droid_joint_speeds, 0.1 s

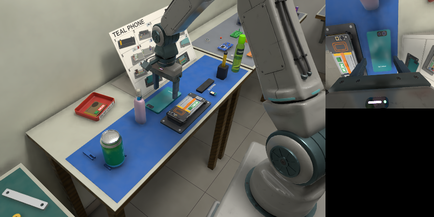R joints 26 34 4 106 -4 41 -103, 519 -196 785, 0 0 -100, 99 -12 0, 79. Torso joints 405. Base. Camera 120 431 1359, 41 -62 -67, -84 -55 0

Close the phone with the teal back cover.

[-0.05, 0.05, -0.02, 0.03, 0.02, -0.09, 0.01, 0.29, -0.005, 0.000, 0.000, 0.00]
